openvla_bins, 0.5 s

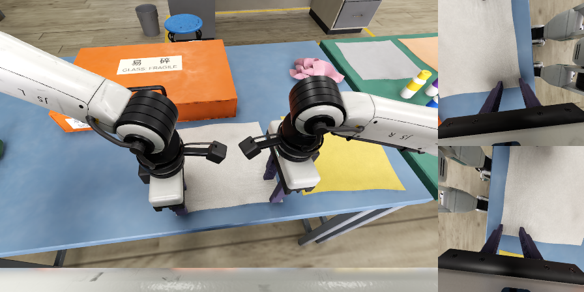R 125 96 480, 0 57 82, -13 -81 57, 46. L -86 119 464, 0 57 82, 13 81 -57, 46. Base. Head 0 55. Camera 462, 0 -58 -82

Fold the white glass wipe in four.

128 128 128 127 128 128 82 128 128 128 128 128 128 82 128 128 128 128 128
